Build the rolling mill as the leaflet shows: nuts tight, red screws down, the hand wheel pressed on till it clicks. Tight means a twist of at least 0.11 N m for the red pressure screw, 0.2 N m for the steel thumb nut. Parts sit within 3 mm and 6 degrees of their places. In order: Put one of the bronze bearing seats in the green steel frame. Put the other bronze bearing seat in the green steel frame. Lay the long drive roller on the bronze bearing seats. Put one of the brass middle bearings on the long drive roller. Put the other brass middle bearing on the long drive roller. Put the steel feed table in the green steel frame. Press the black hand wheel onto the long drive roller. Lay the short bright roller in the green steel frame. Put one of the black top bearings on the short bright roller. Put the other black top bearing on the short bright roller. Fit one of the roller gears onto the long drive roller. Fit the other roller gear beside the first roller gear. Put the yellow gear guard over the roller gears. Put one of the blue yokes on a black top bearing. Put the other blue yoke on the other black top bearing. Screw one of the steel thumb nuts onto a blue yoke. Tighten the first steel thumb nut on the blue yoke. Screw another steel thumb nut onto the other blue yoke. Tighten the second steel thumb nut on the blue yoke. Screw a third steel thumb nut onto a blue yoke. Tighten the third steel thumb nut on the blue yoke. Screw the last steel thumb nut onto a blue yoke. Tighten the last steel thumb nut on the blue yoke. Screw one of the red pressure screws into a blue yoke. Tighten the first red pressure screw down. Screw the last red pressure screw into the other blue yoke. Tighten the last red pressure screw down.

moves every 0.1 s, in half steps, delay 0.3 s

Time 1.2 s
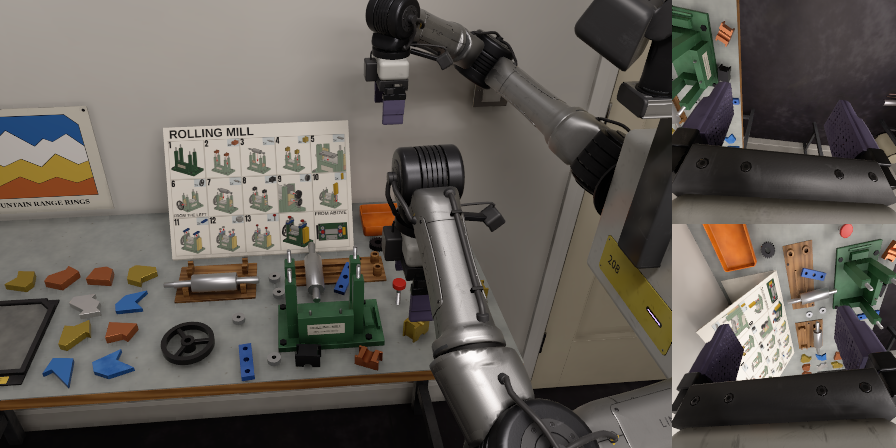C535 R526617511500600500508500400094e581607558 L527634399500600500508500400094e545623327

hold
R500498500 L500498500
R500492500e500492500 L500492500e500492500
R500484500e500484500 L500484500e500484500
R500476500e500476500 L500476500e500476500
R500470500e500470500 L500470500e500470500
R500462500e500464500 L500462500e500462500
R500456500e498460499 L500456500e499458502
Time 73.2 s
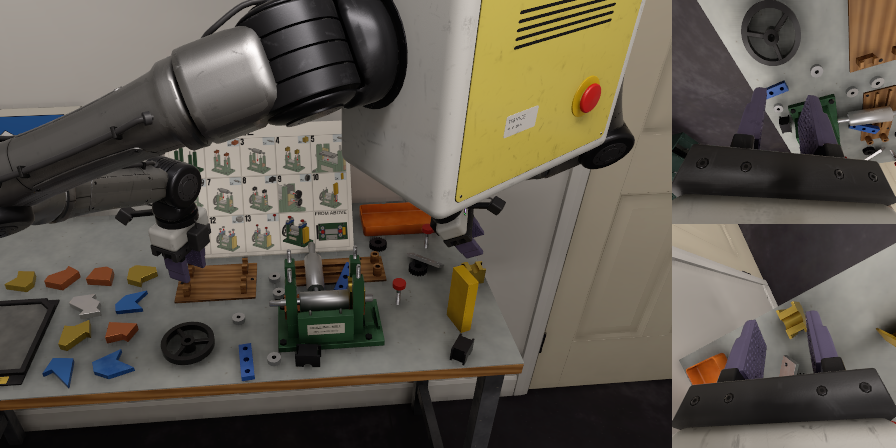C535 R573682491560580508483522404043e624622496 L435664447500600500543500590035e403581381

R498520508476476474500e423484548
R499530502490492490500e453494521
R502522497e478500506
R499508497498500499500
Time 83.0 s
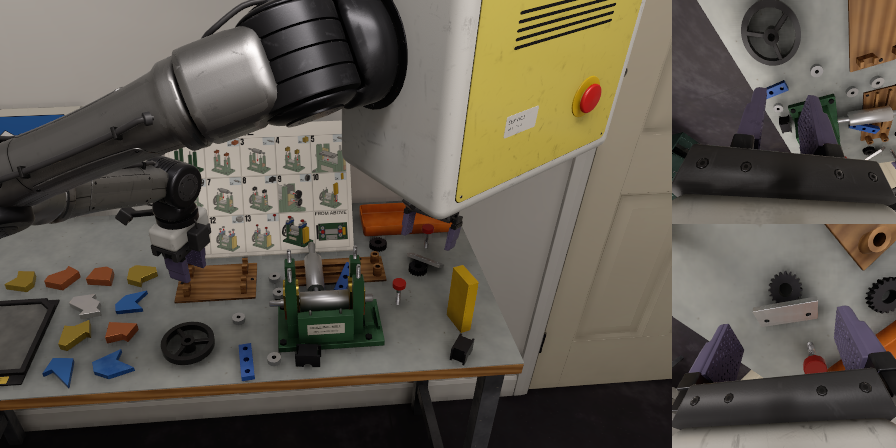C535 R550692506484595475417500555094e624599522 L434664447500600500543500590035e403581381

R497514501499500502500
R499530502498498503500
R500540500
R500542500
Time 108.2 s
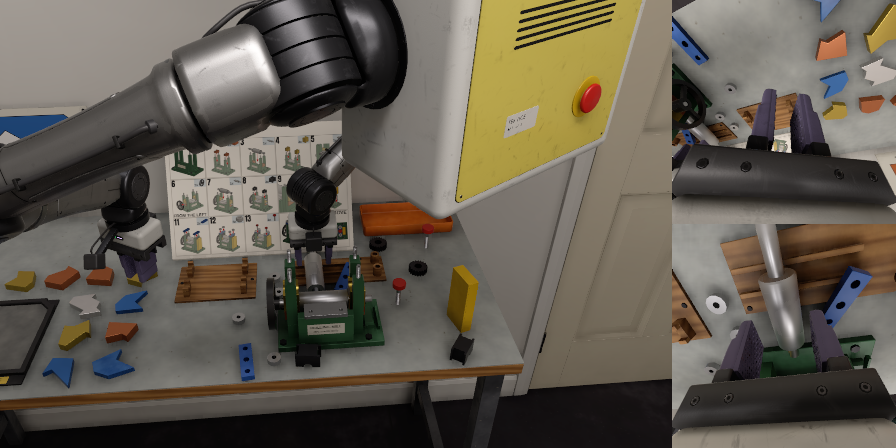C535 R488690490499599513600500509050e546600521 L415663445500600500410500543018e404580373

R502542501
R500538500
R500530500
R500518500
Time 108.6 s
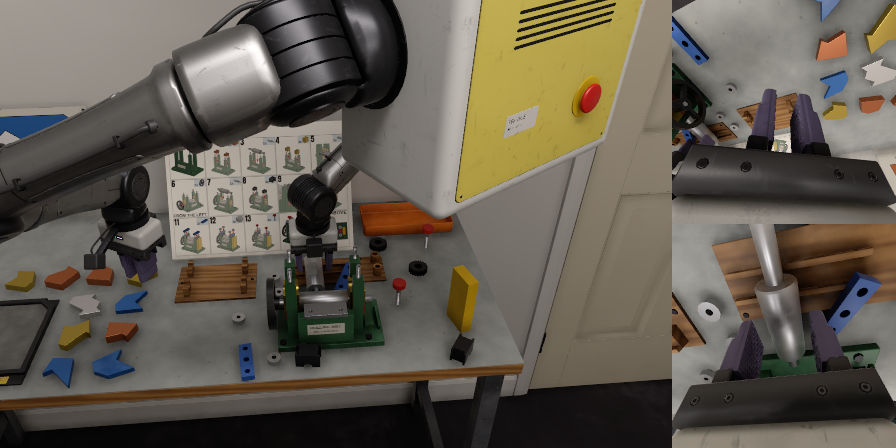C535 R488695490499599511599500510050e546603519 L415663445501600500410501543018e404580373

hold
hold
R500500500500500500460
R500500500498500499460
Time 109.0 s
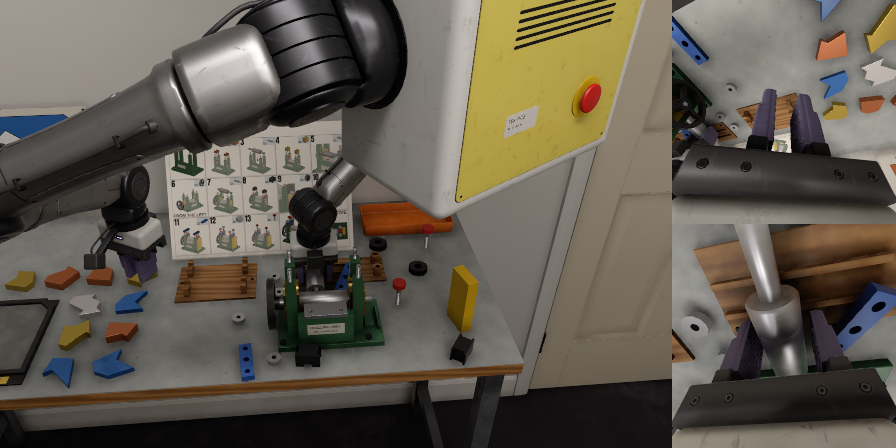C535 R488703490499599511599500510050e546607515 L415663445501600500410501543018e404580373

R500500500498500499460
hold
R500500500500500500460
R500500500500500500462
hold
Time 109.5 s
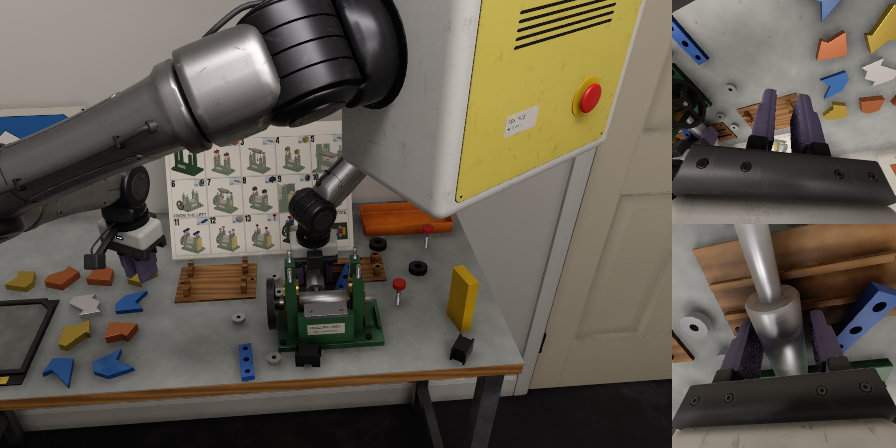C535 R488703490499599511599500510049e546607515 L415663445501600500410501543018e404580373

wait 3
R500482500
R500460500e500474523
R496430502e501458538 L499500502
R496400502e503448546
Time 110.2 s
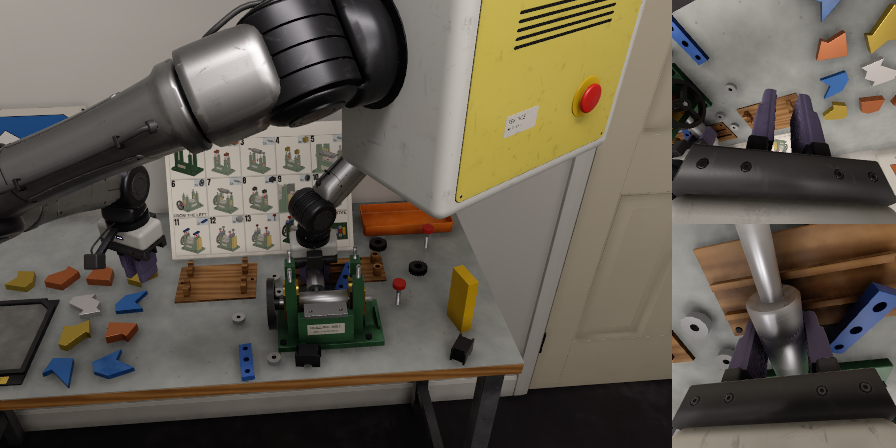C535 R488703490499599511599500510038e546607515 L415663445501600500410501543018e404580373

R497380501e506438550
R497372501500502500500e505434547
R499374490499516502500e506442538
R502382476498532503500e506456526
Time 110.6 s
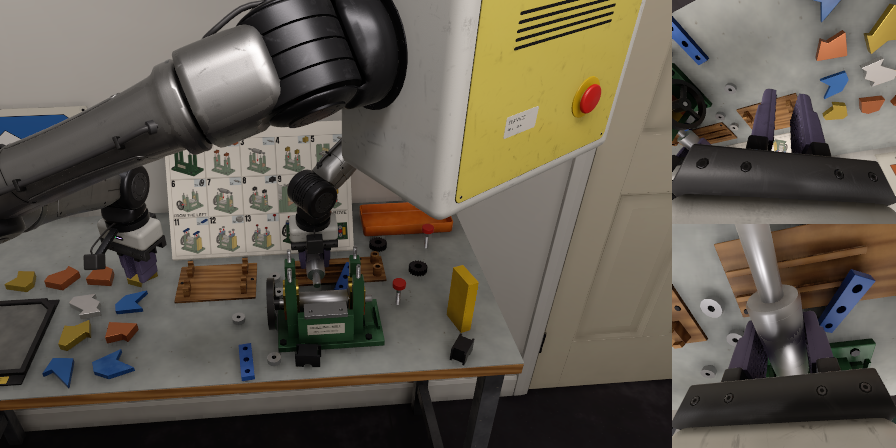C535 R488690490499599511599500510038e547599522 L415664445501600500410501543018e404580373

R505412459495552504500e506486510
R507444448494568506500e505514496
R511472442494576506500e506536482
R510486443494578506500e505546475
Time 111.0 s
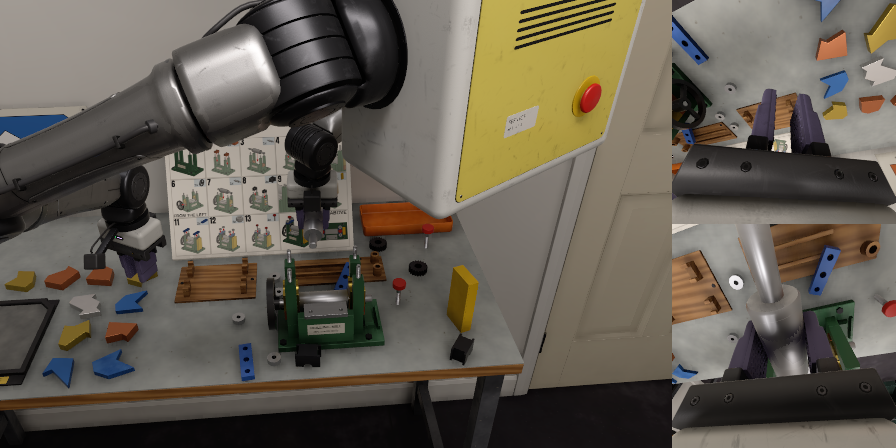C535 R489666489499599510600501502038e549587530 L415664445501600500410501543018e404580373

R509496445494576506500e505550471
R510500443494576503500e507552467
R511502442494576503500e508554463
R510506443494576503500e511556458
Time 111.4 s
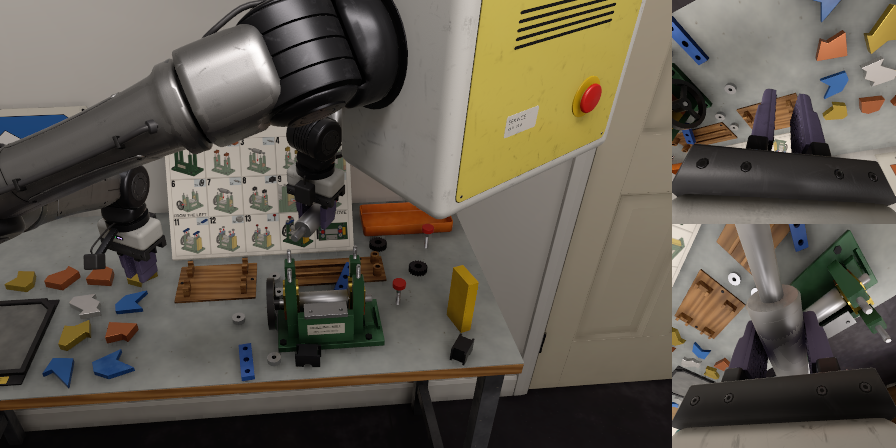C535 R491657476499600506583504445038e550594527 L415664445501600500410501543018e404580373

R511522446495572501500e514558452
R508540454496562500500e516556452
R505554471497540501500e515544462
R503560488e512528475
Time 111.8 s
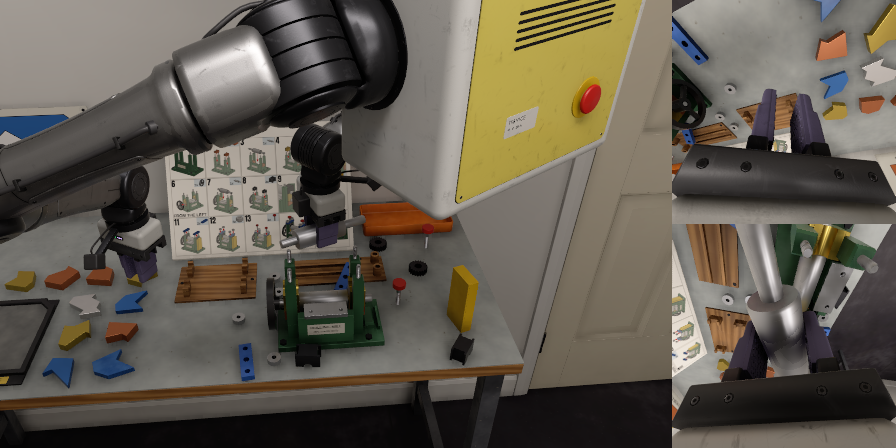C535 R493658463499600502539502408038e552607519 L415664445501600500410501543018e404580373

R500552500500502500500e509516484
R500538500e506508490
R499518502e502504497
hold
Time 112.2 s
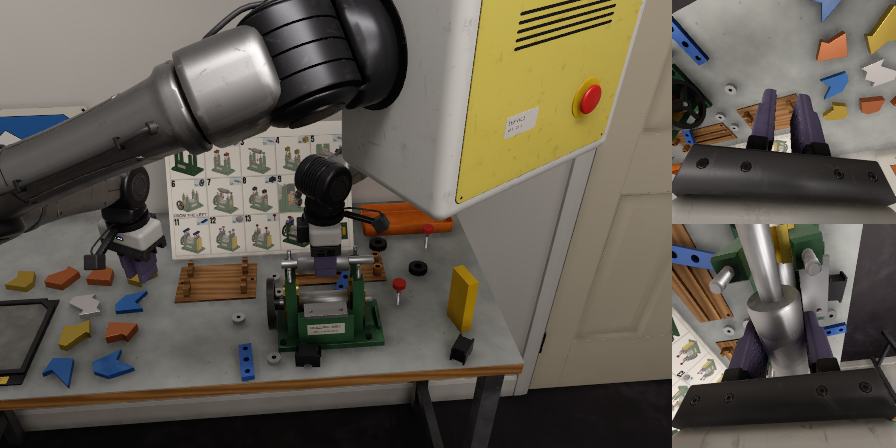C535 R495669456499600500508500400038e556617510 L415664445501600500410501543018e404580373

hold
hold
R500502500
R500510500498502499500
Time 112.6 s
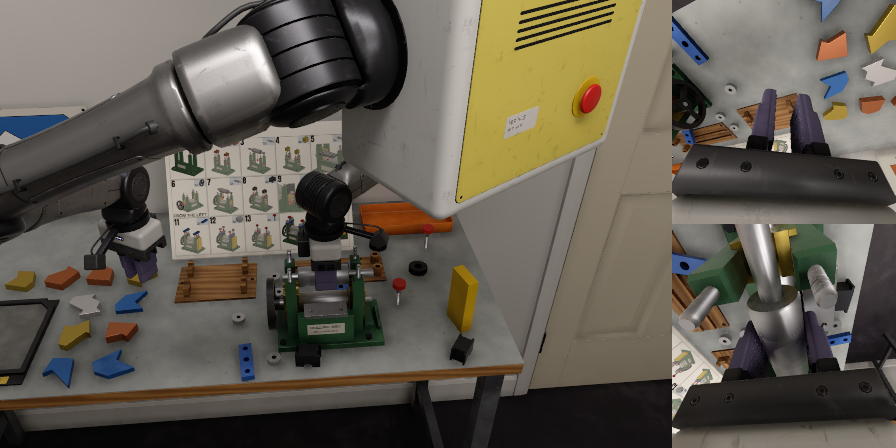C535 R495677457499600500508500400038e557618509 L415664445501600500410501543018e404580373

R500514500
R500514500499500502500
R499514502
R499512502
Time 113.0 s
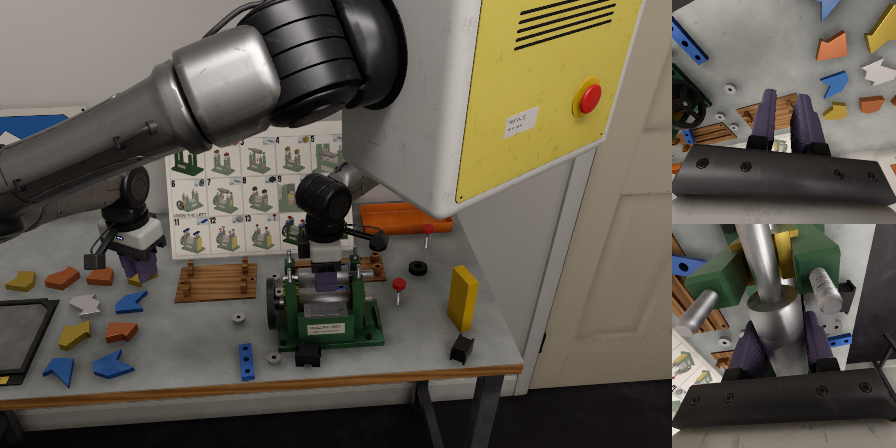C535 R495678457500600500508500400038e557619508 L415664445501600500410501543018e404580373

R499506502
R500498500
hold
hold
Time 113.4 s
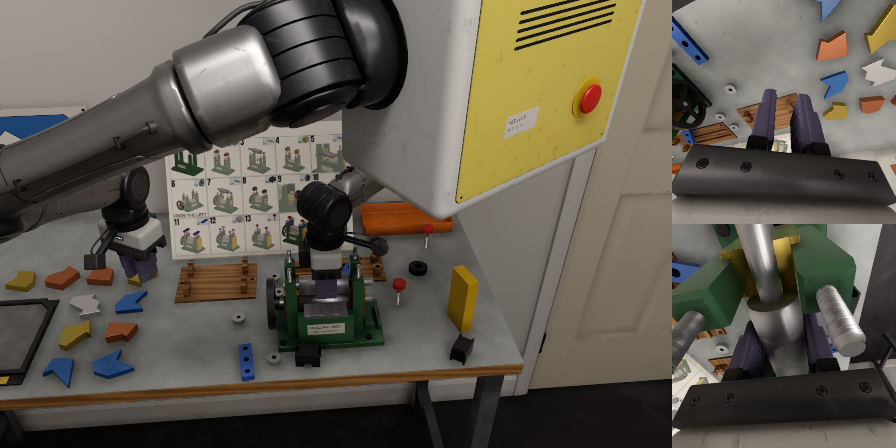C535 R495682457499600499508499400038e558620507 L415664445501600500410501543018e404580373

R500500500500500500514
R500500500500500500506
hold
hold
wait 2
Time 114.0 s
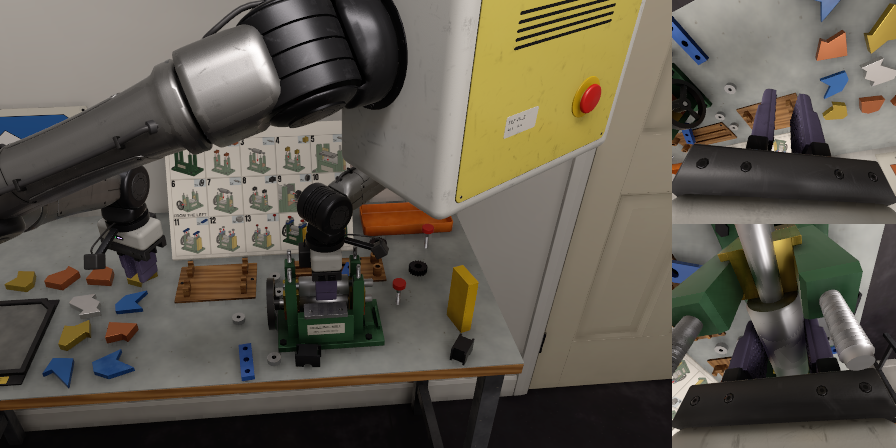C535 R495683457499600499508500400038e558620507 L415664445501600500410501543018e404580373

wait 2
R500486500
R500466500
R499442502e491480520
R503424499500498500500
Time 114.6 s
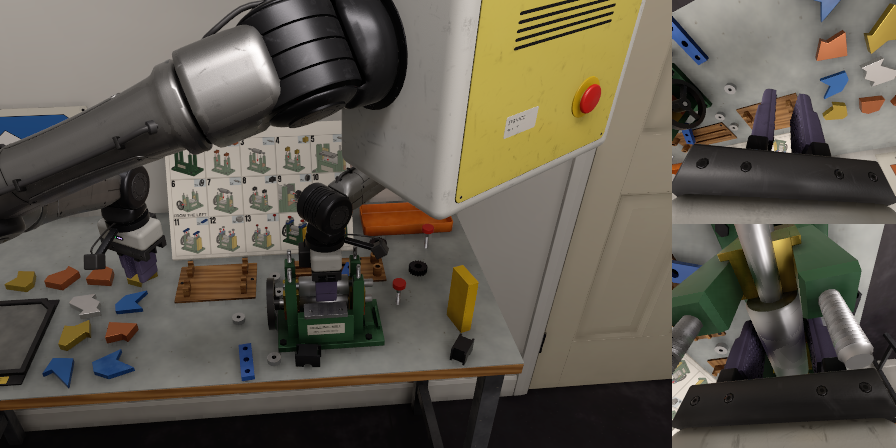C535 R495683457499600499508500400044e558620507 L415664445501600500410501543018e404580373

R521416491501488498500
R545422482501474498500
R575450470500458500500
R598478462500444500500
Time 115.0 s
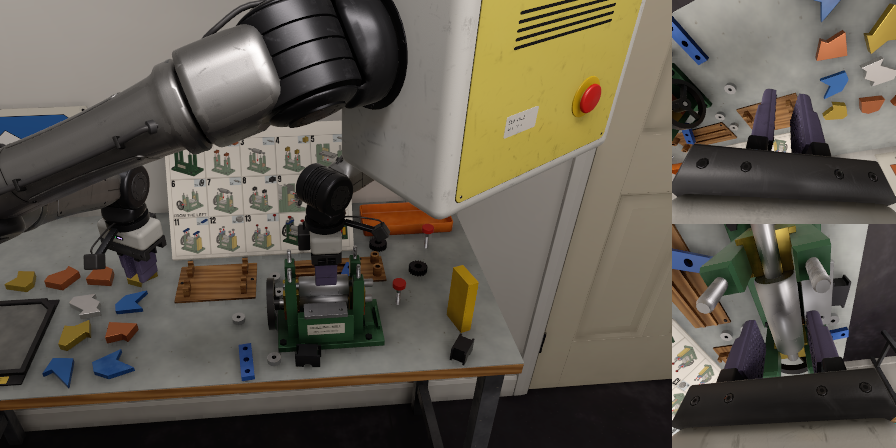C535 R495671457498600500509500400044e556616511 L415664445501600500410500543018e404580373

R610494458501438498500e519490518
R610500458501436498500
R610506458501438498500
R609516459499442497500
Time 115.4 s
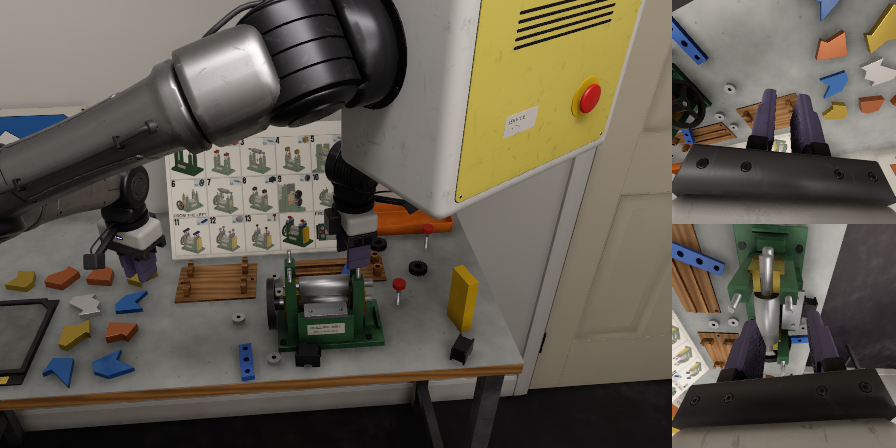C535 R507660452499600500532500405044e560613516 L414664445501600500410501543018e404580373

R602534467499452497500
R597552476501464498500
R586572483500480500500e571530486
R571586493498492499500e616540475
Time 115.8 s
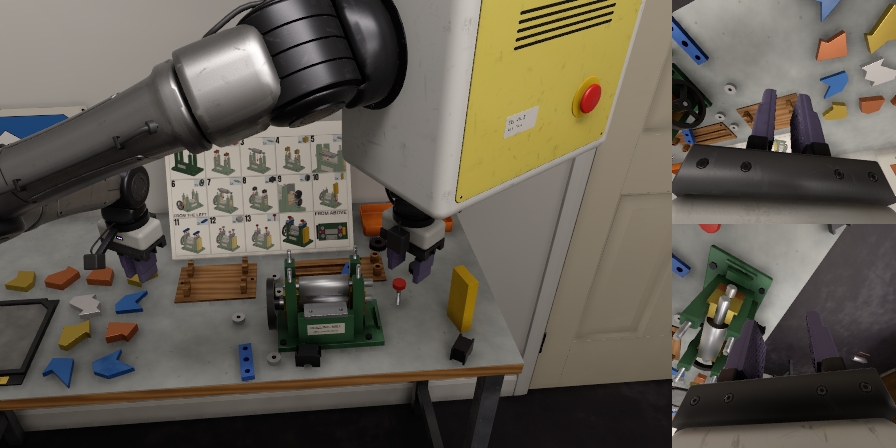C535 R534661442499600500575501434044e564613518 L415664445501600500410501543018e404580373

R557586498e623536467
R544578500e582522474
R522560501
R506538501
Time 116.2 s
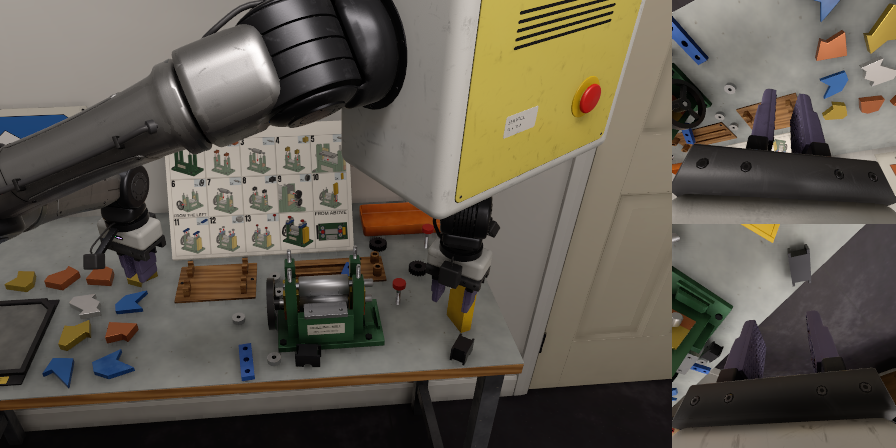C535 R551673438499600500586501448044e580619514 L414664445501600500410501543018e404580373

R500520500
hold
hold
hold
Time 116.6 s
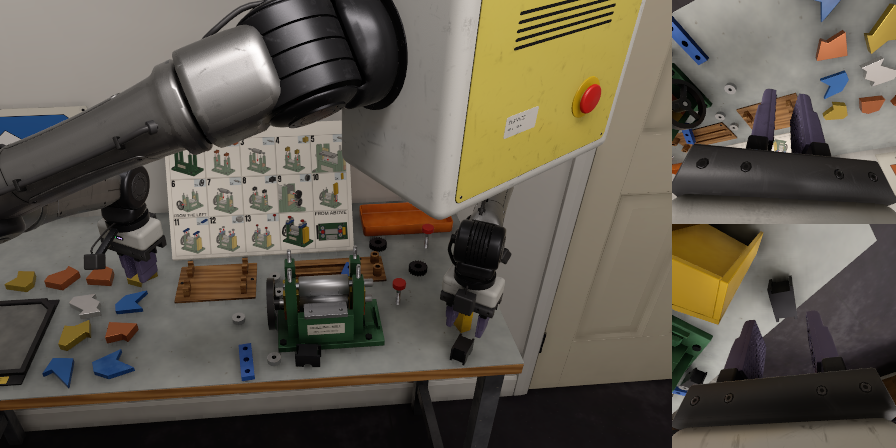C535 R559689438500600500586500449044e591623510 L415664445501600500410501543018e404580373

R497514501
R497530501
R498540499
R500542500
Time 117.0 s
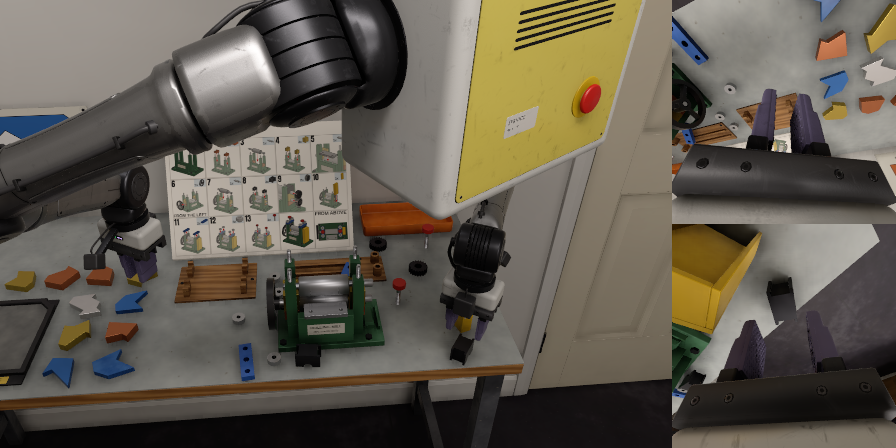C535 R559690438500600500586500449044e591623510 L415664445501600500410501543018e404580373

R500538500e510510483
R500530500e523510481
R502516501e517506487
hold
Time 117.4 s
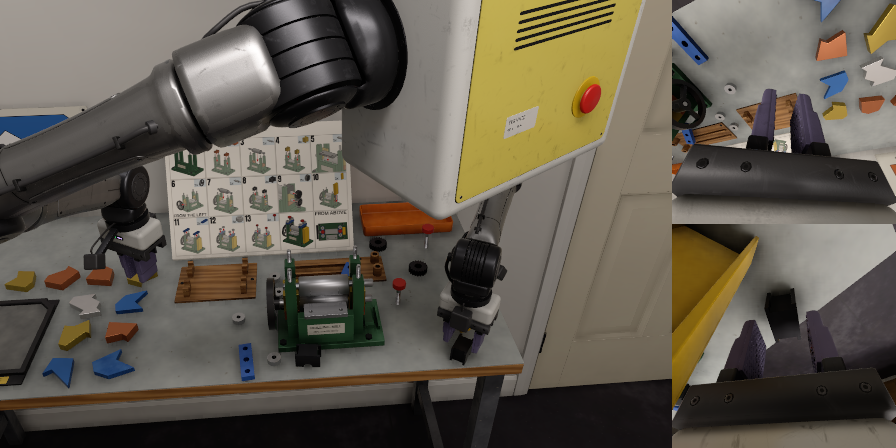C535 R558699438500600500586500448044e591625508 L415664445501600500410501543018e404580373

R499500502
hold
R500500500502500501460
R500500500502500501460
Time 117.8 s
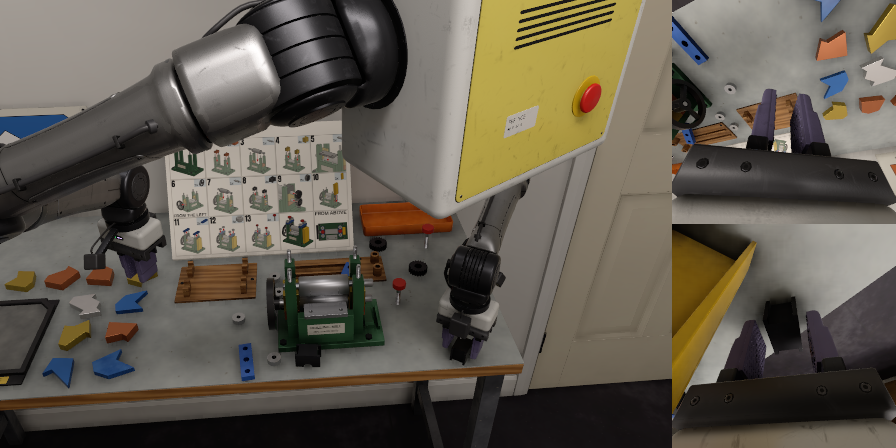C535 R558702438500600500586500448044e594626505 L415664445501600500410501543018e404580373

R499500497500500500460
hold
R500500500500500500462
hold
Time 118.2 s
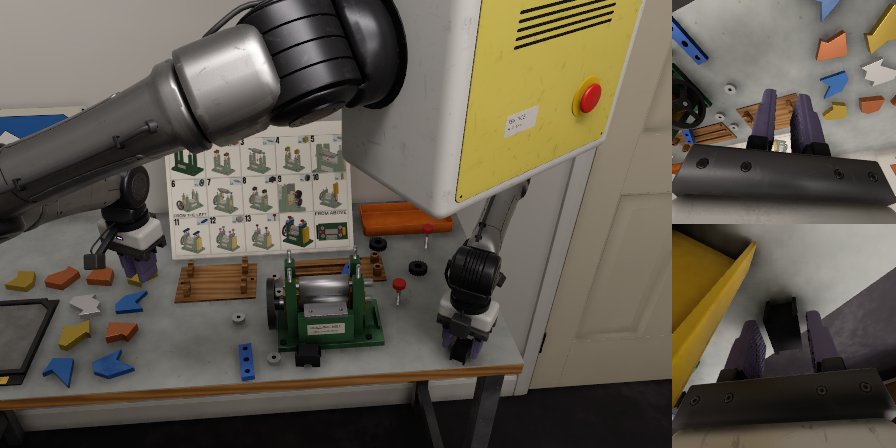C535 R559703438500600501586501448042e594626505 L415664445501600500410501543018e404580373

hold
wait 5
R500484500
R499464502
R491438504500498500500
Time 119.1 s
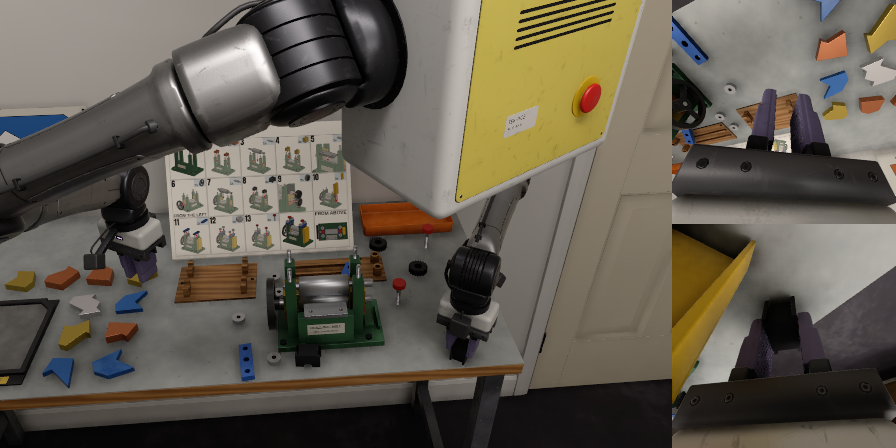C535 R558703438500600500586500448029e594626505 L415664445501600500410501543018e404580373

R479418504500496500500
R460408509500492500500e466484527
R440404516500490500500e443482530
R429402519500488500500e433480528
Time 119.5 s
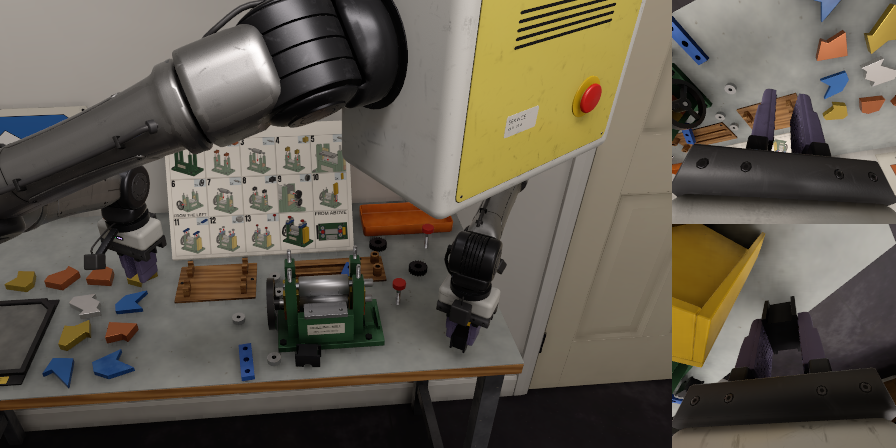C535 R557692438500600500586500449029e594625507 L415664445501600500410501543018e404580373

R427402518500486500500e429476523
R427404518500484500500e424472523
R424408523500482500500e419466524
R414422533500472500500
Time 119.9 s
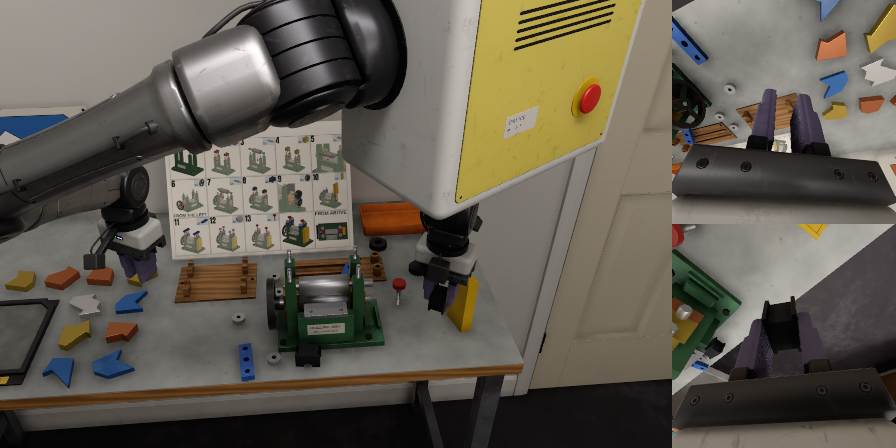C535 R544671442500600500590500457029e584621513 L415664445501600500410500543018e404580373

R406442542500460500500
R400470553500448500500
R406498554500444500500
R437534540500462500500
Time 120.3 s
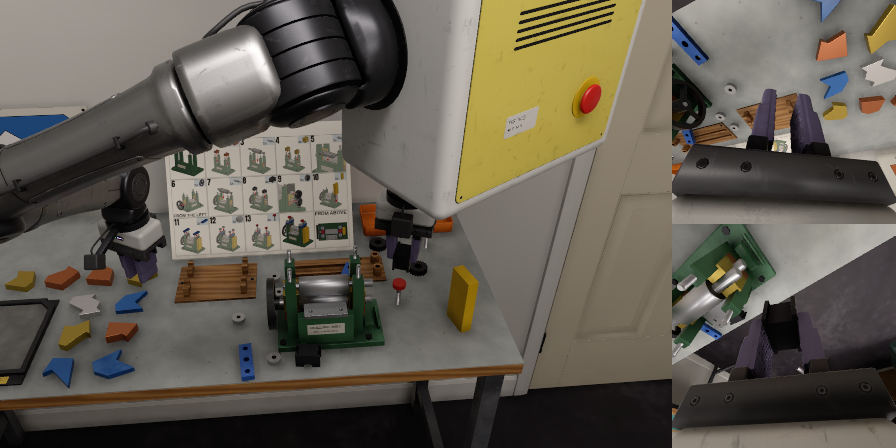C535 R529654447500600500596500470029e566612519 L415664445501600500410501543018e404580373

R473560519499484502500
R495560504
R501544498500498500500
R501522498
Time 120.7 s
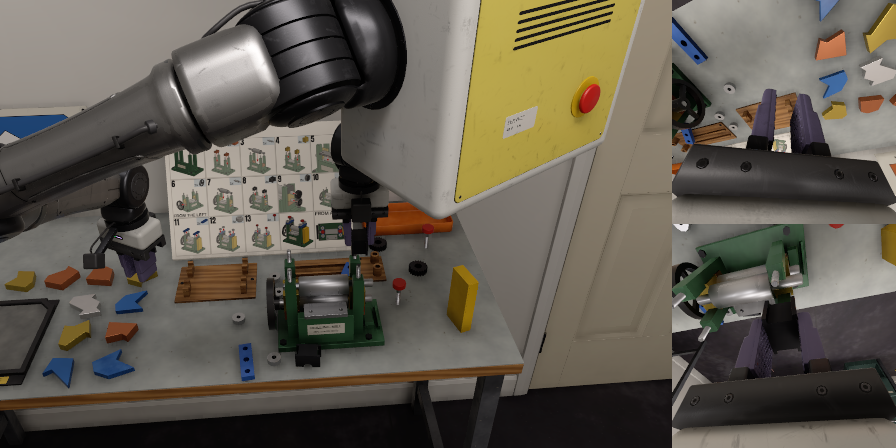C535 R510655458500600500600500507029e554600525 L414663445500600500410500543018e404580373

hold
R502500501
hold
R500500500
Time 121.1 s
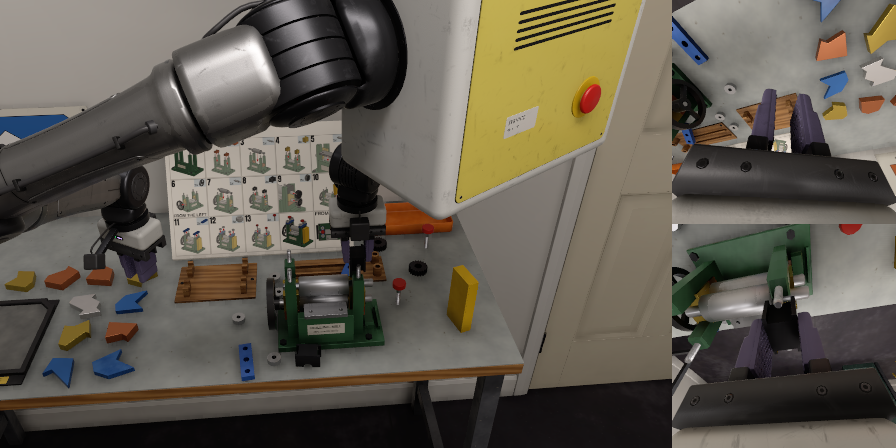C535 R509663458500600500600500509029e556604523 L415664445501600500410501543018e404580373

R500506500
R502512501502502501500
R502518501
R500522500500500500500
R502532501
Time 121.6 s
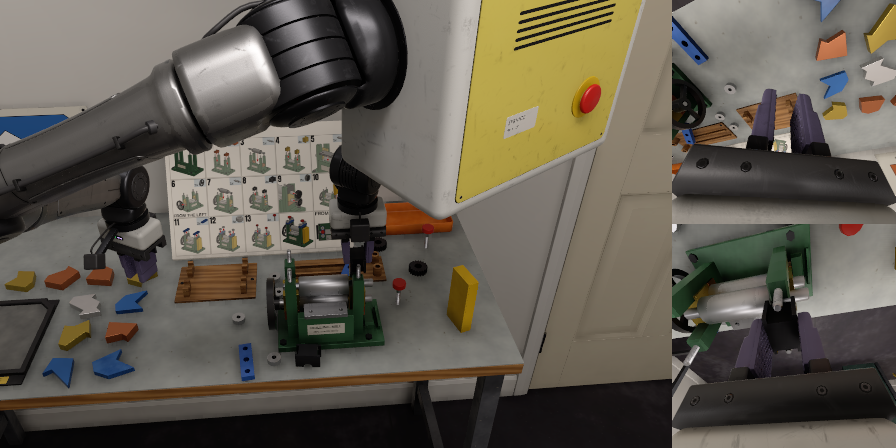C535 R509665458500600500600500508029e556604523 L415664445501600500410501543018e404580373

R502538501
R500530500
R500520500
R502510501
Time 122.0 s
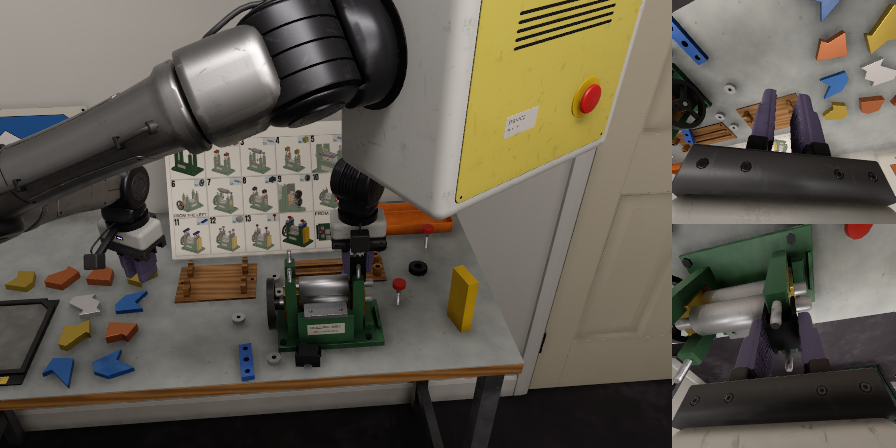C535 R510671458500600500600500508029e557606522 L415664445501600500410501543018e404580373

hold
hold
R502500501500500500514
R502500501500500500506
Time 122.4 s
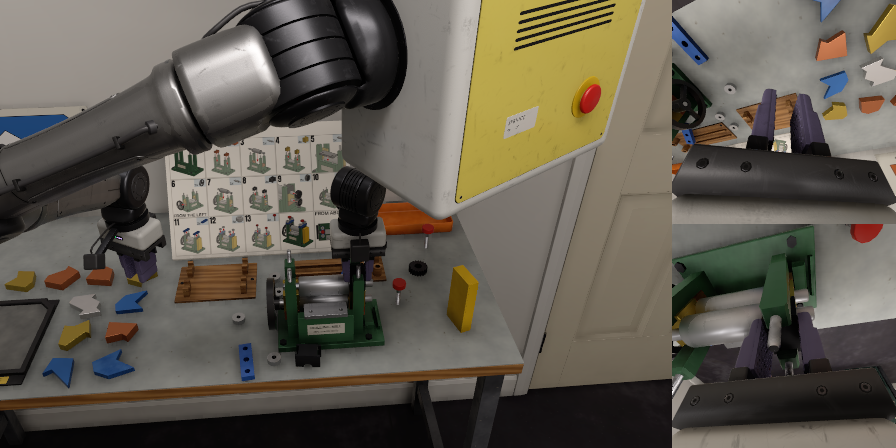C535 R510675458500600500600500508029e558608520 L415664445501600500410501543018e404580373

hold
hold
R500500500
hold
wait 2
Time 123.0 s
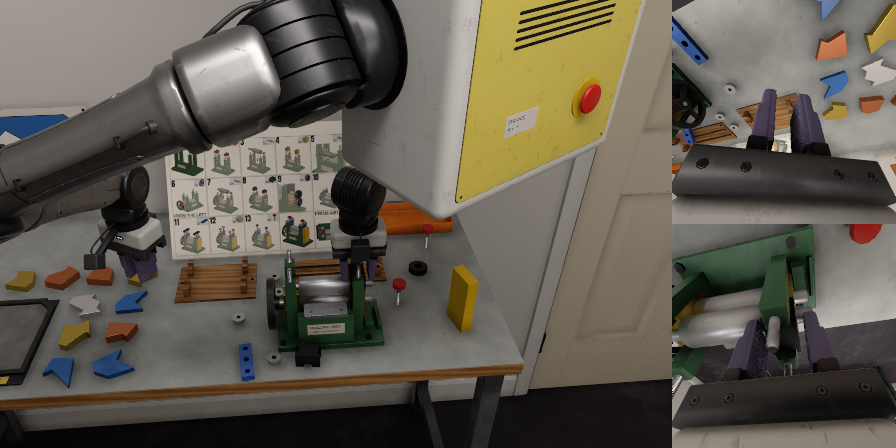C535 R510675458500600501600500508043e558608520 L415664445501600500410501543018e404580373

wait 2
R500482500 L512500500506512501540
R500460500 L524500498511528502540
R500434500 L542500495517546503540
R505418507500504500500 L556500495523560504540e500490479
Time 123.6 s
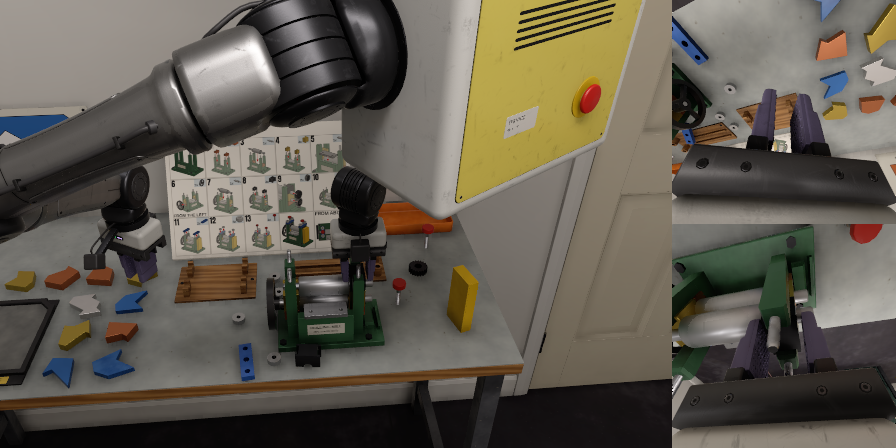C535 R510674458500600500600500508035e558608520 L415664445500600501410500544018e404580373

R525432545500520500500 L564500493525568508539
R549462586501536498500 L567498497528570512500
R564484609501544498500 L572500496529572514500
R563496611498546499500 L567498493528570519500
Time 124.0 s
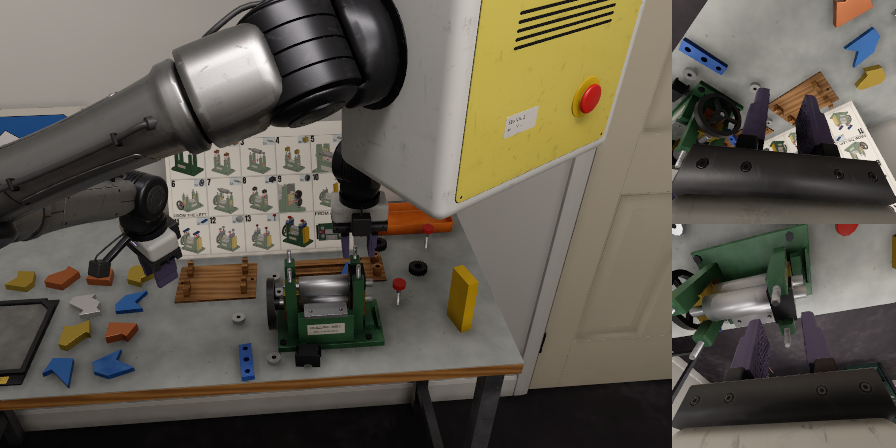C535 R510659459499600500600501505035e557603524 L425664444500599515433489574034e404579369

R561500610498544499500 L565498492528568523500
R563502611500544500500 L566498494529566526500
R563504611502546501500 L566498494529564530500
R563506611500546500500e604452505 L567498493529562533500
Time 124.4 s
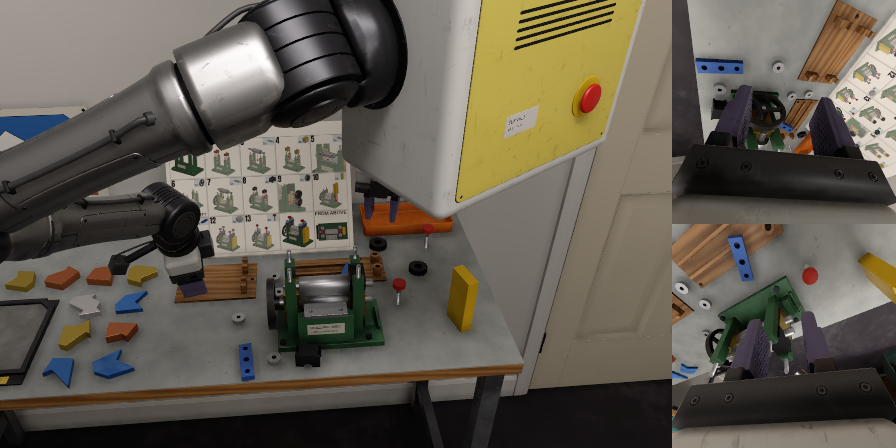C535 R524656483500600500596500472035e580595535 L440663443501594535483465592060e405580364

R561514610500544500500 L567498493530560536500
R559520606501544498500 L566496494530560540500
R555526592501540498500 L566496494530556543500
R547526583502534501500 L566496494531554546500
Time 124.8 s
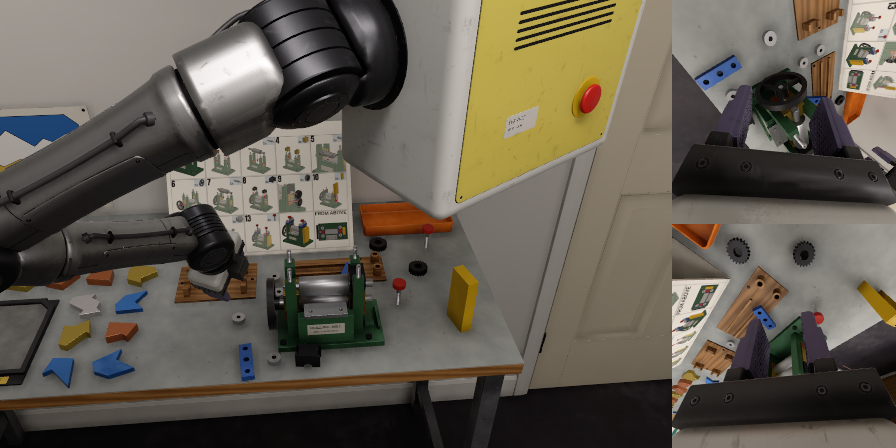C535 R537657507500600500581500441035e606585538 L455663442502584554537449577060e408584361

R536520562500526500500 L567498493529552549500e518538508
R522512538500516500500 L564502493530548552500e520540514
R511506518 L564508493531546555500
R504502505500502500500 L564520493529542554500
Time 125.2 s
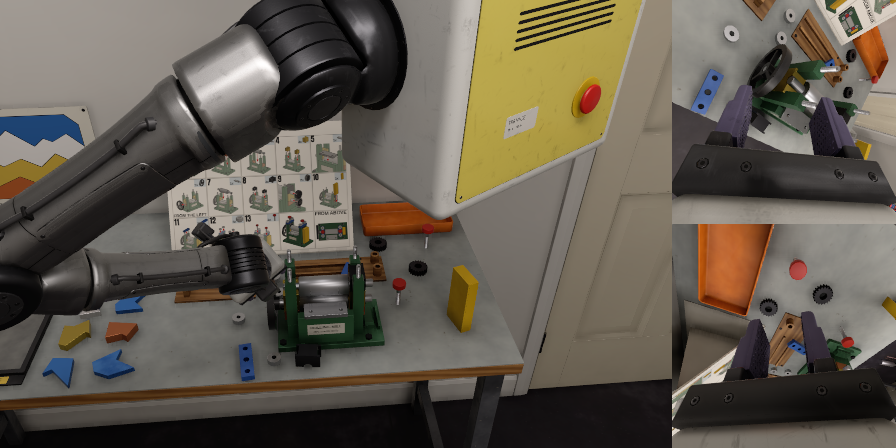C535 R549662527500600500561500421035e620580535 L469662440503570571581456540060e412591360

R500500500 L551552495523532544500
L534584497517520531500
L518600497509510517500e539552525
L505596499e534542525
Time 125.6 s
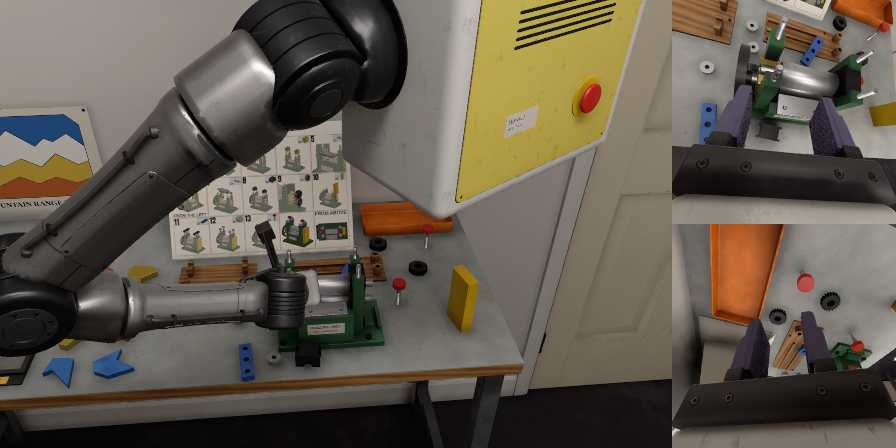C535 R551664530500600500557500418035e623579535 L482664439503556582599485506060e417602364

L500574500e525530517
L498550499
L498524499
L500506500
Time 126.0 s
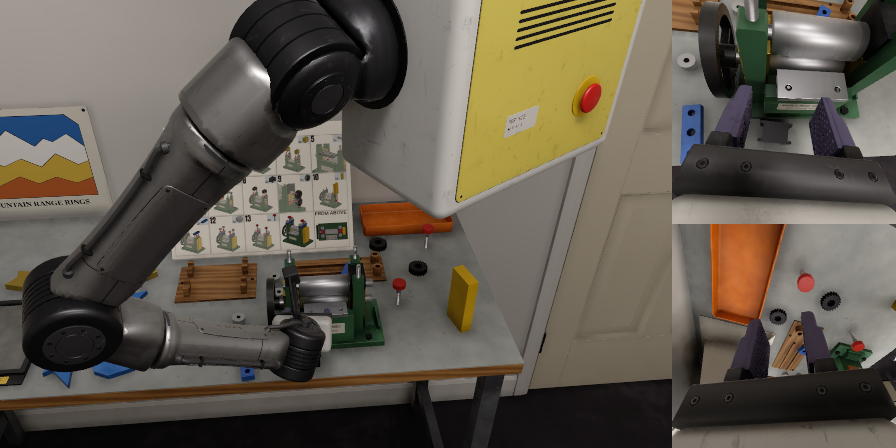C535 R551663530500600500557500418035e623579535 L487686438504550587600500496060e426613369

hold
L500500500500500500500
hold
L498502499
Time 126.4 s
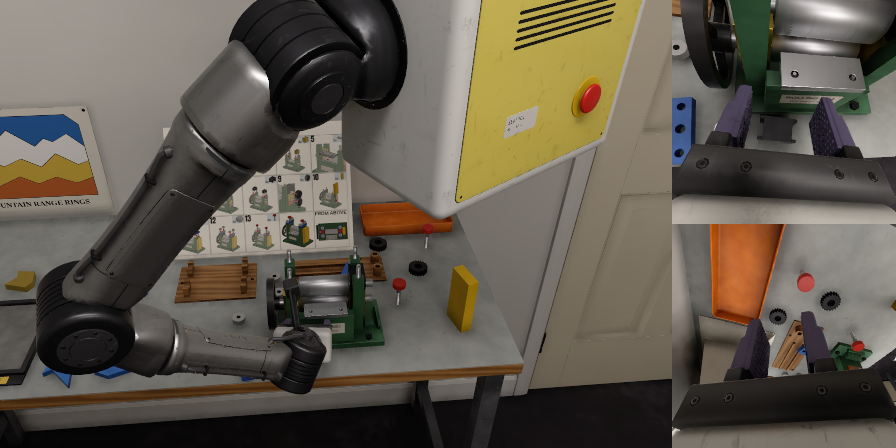C535 R551663530500600500557500418035e623579535 L487691438504550586600500496060e428616370

L498514499
L499530497500502500500
L501538498
L501542498
L500540500
L500532500
